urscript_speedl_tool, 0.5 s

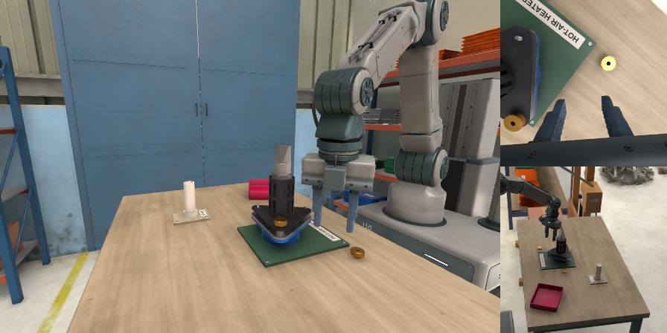R 152 184 396, 4 100 8, 90 0 -44, 45. Camera 270, 0 20 98, 100 0 0

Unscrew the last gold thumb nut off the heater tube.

speedl(in_tool([-0.043, -0.160, -0.040, -0.11, 0.77, 0.35]), a=5)
rq_move(151)
